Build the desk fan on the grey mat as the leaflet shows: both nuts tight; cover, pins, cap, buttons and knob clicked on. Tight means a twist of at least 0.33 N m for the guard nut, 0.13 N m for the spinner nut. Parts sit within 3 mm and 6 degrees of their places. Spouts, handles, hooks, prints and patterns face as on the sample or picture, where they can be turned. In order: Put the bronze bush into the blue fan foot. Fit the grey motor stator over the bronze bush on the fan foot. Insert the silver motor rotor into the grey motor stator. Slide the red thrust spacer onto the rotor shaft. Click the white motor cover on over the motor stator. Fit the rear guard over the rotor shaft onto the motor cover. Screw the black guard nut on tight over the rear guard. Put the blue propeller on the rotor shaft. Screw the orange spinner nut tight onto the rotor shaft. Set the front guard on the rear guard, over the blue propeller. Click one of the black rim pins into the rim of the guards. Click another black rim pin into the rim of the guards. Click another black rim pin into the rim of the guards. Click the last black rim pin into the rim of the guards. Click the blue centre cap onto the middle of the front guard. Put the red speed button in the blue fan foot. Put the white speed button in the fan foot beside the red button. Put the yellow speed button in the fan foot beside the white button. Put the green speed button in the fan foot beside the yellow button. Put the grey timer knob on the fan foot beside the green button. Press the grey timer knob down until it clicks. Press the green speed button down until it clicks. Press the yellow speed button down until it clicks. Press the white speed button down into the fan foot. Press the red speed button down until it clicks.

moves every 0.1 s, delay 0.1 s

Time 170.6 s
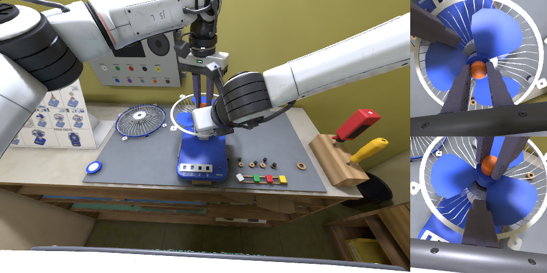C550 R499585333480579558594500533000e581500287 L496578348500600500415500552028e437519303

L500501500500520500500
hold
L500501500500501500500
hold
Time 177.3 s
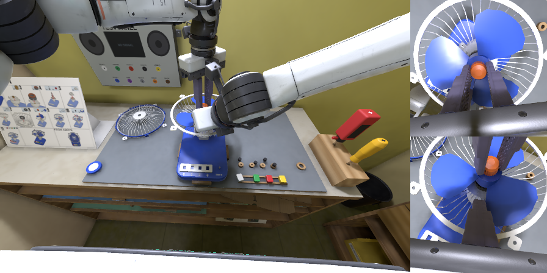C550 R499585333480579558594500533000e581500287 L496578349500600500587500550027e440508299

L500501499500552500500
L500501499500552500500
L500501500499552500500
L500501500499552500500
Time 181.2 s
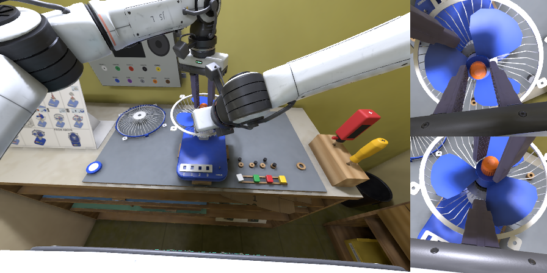C550 R499585333480579558595500533000e581501287 L496578348499600500402500522039e438518302

L500500500500446500500
L500500500500446500500
L500500500500446500500
L500500500500446500500
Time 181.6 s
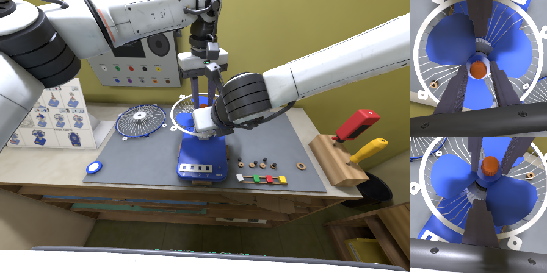C550 R499585333480579558594500533000e581501287 L496578348500600499418499443039e438517302

L500500500500446500500e501493498
L500500500501446500500
L500500499501446500500
L500500500500446500500
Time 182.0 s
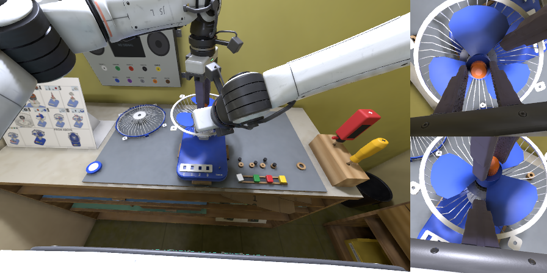C550 R499585333480579558594500533000e581500287 L496578348500600500487500401039e437514301

L500500500499446500500
L500500500500446500500
L500500500500446500500
L500499500500446500500
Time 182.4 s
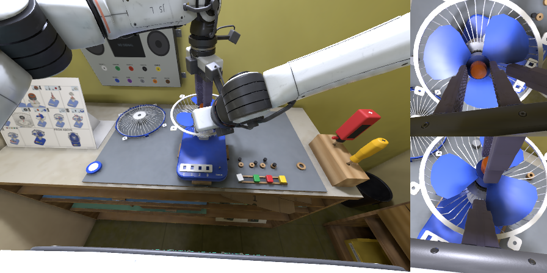C550 R499585333480579558594500533000e581500287 L496578348500600499564500423039e438513301

L500500500500446501500e503491496
L500500500500446501500
L500499500501446500500
L500500500500446500500
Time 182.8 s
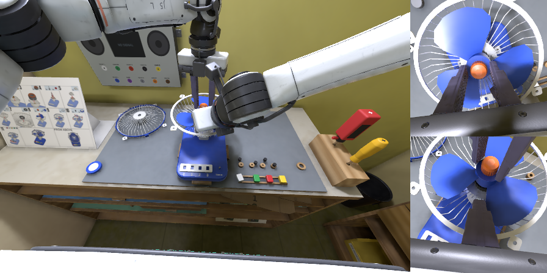C550 R499585333480579558595500533000e581500287 L496578348500600499600500495039e439509299

L500500500500446500500
L500500500500446500500
L500500500500447501500
L500500500500454501500
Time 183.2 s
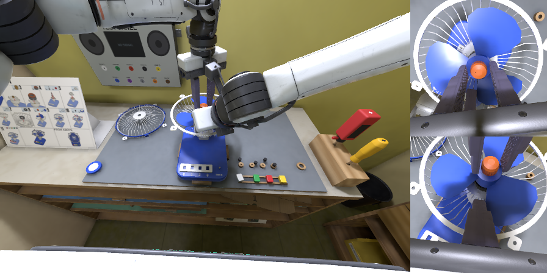C550 R499585333480579558594500533000e581500287 L496578348500600500571500570039e440507298

L501500500500464500500
L500500500500479500500
hold
hold
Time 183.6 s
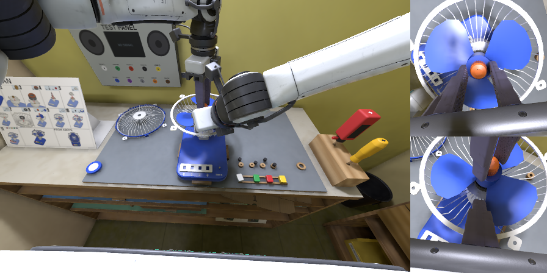C550 R499585333480579558594500533000e581500287 L496578348500600500533501594039e441506298

L500500500500500500496
hold
L500500500500501500496
hold
L500500500500500500500
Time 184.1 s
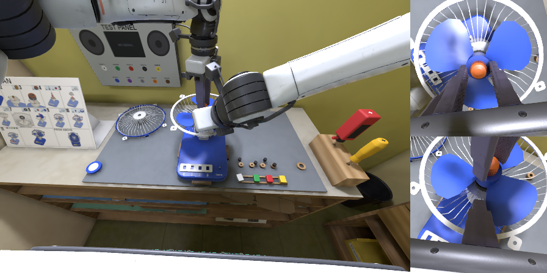C550 R499585333480579558594500533000e581500287 L496578348500600500534501594035e441506298

L500500500500500500496
hold
hold
L500500500500500500496
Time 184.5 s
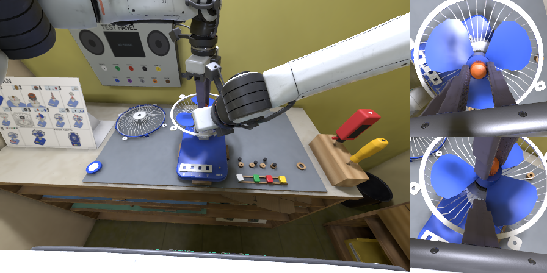C550 R499585333480579558594500533000e581500287 L496578348500600500534501594031e441506298

hold
L500500500500500500496
hold
L500501500500500500496
hold
L499502500500501500505
L500502500500514500500
L500502500500529500500
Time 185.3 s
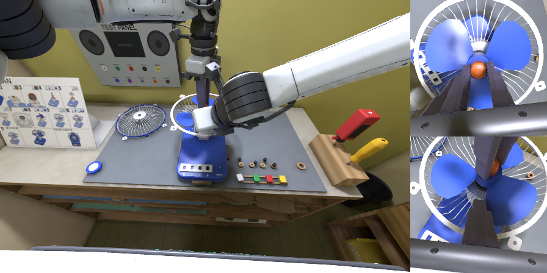C550 R499585333480579558594500533000e581500287 L496578348500600500537500593028e441506298

L500502500500541500500
L500502500500549500500e497504502
L500502500500553500500
L500502500499553500500
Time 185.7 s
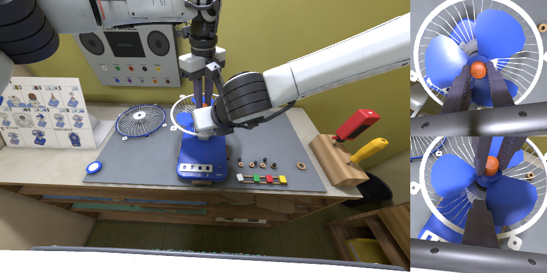C550 R499585333480579558595500533000e581501287 L496578348500600500586500551028e440508299

L500502500499553500500
L500502500500553499500
L500502500500553499500
L500502500499553500500
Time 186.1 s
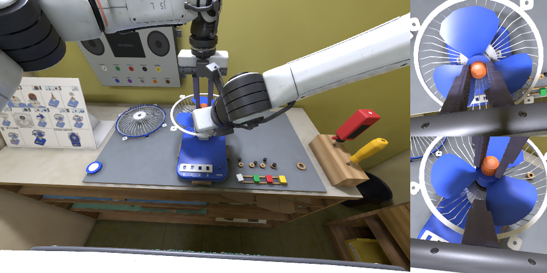C550 R499585333480579558594500533000e581501287 L496578348500600500597500474028e438511300

L500502500499554500500
L500502500500554500500
L500502500500553499500
L500502500499553500500e499504500
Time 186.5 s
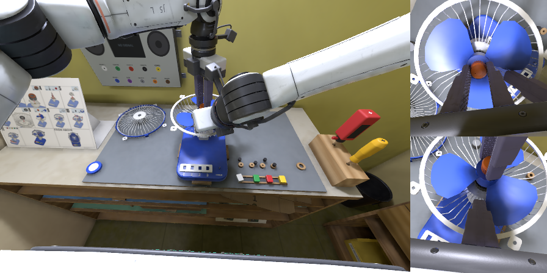C550 R499585333480579558594500533000e581501287 L496578348500600500548500412028e438514301

L500502500499553500500
L500502499500553500500
L500502499500553500500
L500502500499552500500
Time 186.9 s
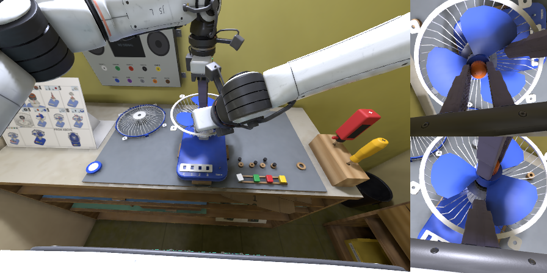C550 R499585333480579558594500533000e581500287 L496578348500600500471500404028e437515302

L500502500499545500500
L500502500500536500500
L500501499500521500500
hold
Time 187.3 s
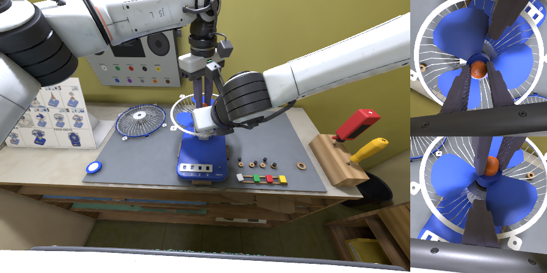C550 R499585333480579558594500533000e581500287 L496578349500600500421500438028e437517302

L500501500499502500500
hold
hold
L500501499500516501500
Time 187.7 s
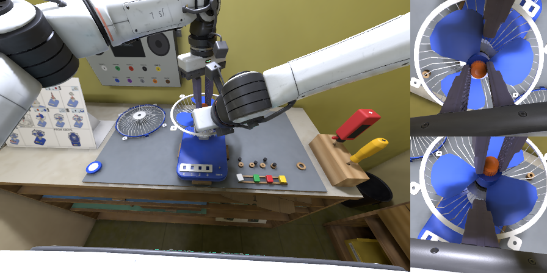C550 R499585333480579558594500533000e581500287 L496578349500600500419500441028e437517302

L500501499500533500500
L500501500500543500500
L500501500499549500500
L500501500499553500500e501501500
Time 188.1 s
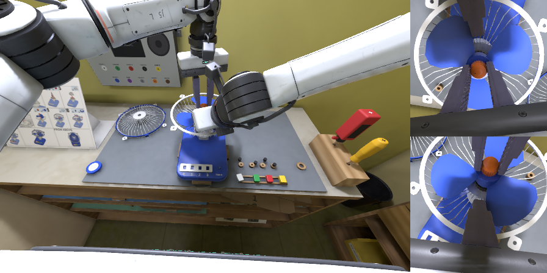C550 R499585333480579558594500533000e581500287 L496578348500600500401500488028e437519303

L499501500500552500500
L499501499500545501505
L498501499500536501500
L498501500500522501500
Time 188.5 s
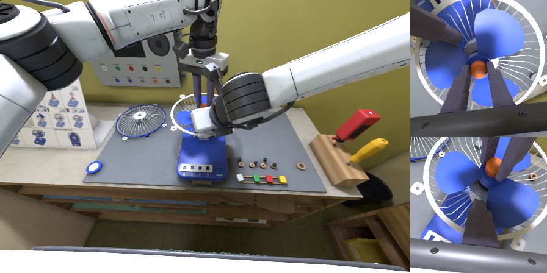C550 R498585332478579558594501534000e581501287 L497578348500600500416500555029e437519303

hold
hold
hold
hold
L499501500500502500510
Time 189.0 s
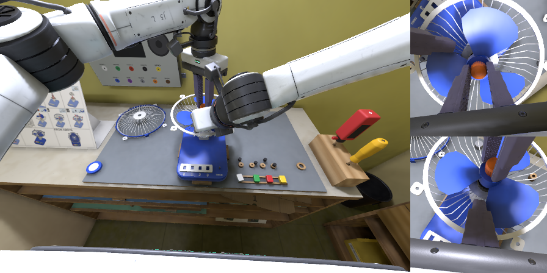C550 R498585332478579558594501534000e581501287 L496578348500600500423500564028e437520303

L499501500500502500509
hold
hold
R501497498 L500497500
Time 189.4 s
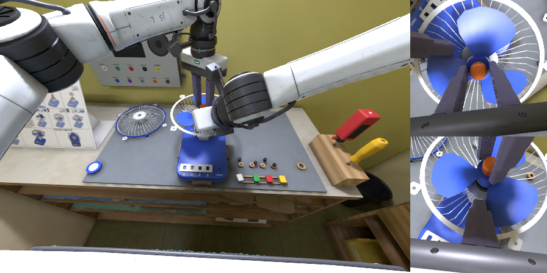C550 R499585333479579558594501533000e581501287 L496579348500600500424500565037e437520303

R501493494 L500491500
R505486490 L496483500500499500500
R511477484 L487476501500498500500
R522477482e525486478 L476480501500494500500
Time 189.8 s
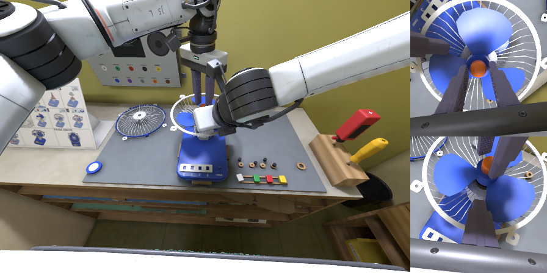C550 R501580329480579558594500533000e585497283 L494573348500600500424500565037e436516302

R536483485e537492473 L466491502500488500500
R541491489497503499500e537498475 L463500502500484501500
R537497492494509498500e523499482 L464505502500483501500
R530501493492513497500e509497490 L465508502500483500500
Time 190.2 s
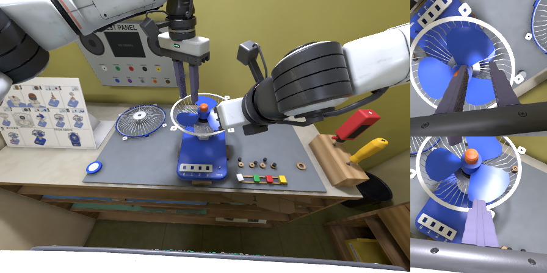C550 R516574323482580557596501529000e599495273 L480570349500600500413500549037e422516300

R524502495491514498500e501496495 L465509502499482500500
R521502496490515498500 L467510502499482500500
R520502495490515499500 L468511502500483500500
R519502494491515499500 L468512502500483500500
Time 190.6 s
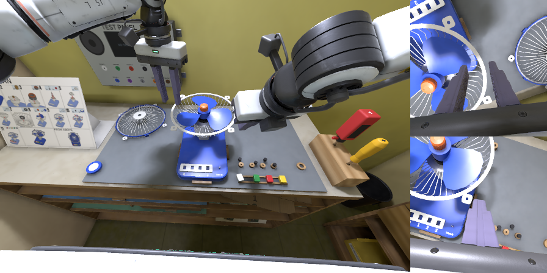C550 R527574321496588547600500508000e600494271 L465574350500600500403500524037e410518297

R519502494491515500500 L468513501500483500500
R519502495491515500500 L469515501500483500500
R519503495491514501500 L470516502500483500500
R519503495491514501500 L471518502500483501500
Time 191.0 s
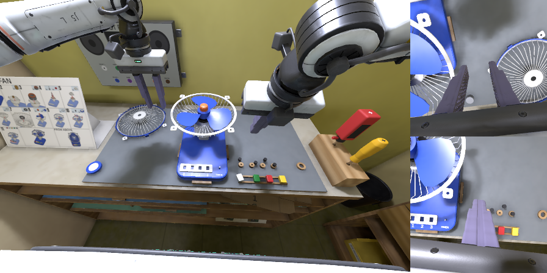C550 R535575318505594535599500485000e601494271 L451580351501600500400501497037e400521294

R519503495491515502500 L472519501500483501500e484505492
R518503495491515503500 L473521501500483500500e484505491
R518504495491514503500 L474523501500483500500
R517504495491514503500 L478526501500485500500
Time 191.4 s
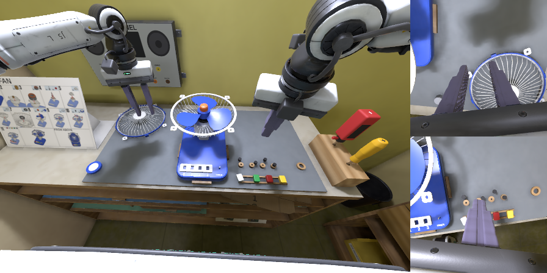C550 R543576316507598520593501463000e605497269 L438589351500600500404500471037e393524290

R517505495492515504500 L482530501500487500500
R516506495493514504500 L486530501500490500500
R514506496493512504500e508505495 L492527500500494500500
R513506497494511504500 L497520500
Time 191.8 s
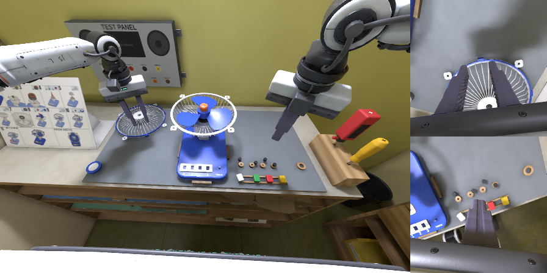C550 R550579314504600506583500444000e610501267 L431602351500600500411500454037e390530288

R512507497496509503500 L500513500
R510509498497506502500 L500507500
R506508499
R502506500500501500500
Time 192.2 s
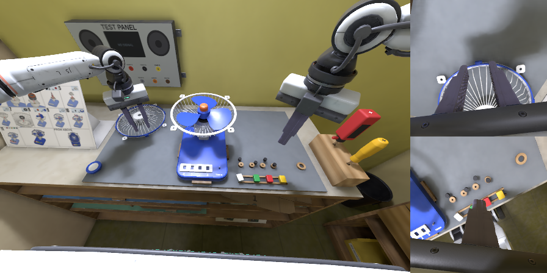C550 R555582313500600500576500435000e613503266 L431607351500600500411500453037e390532289

hold
hold
hold
L501505500500500500496
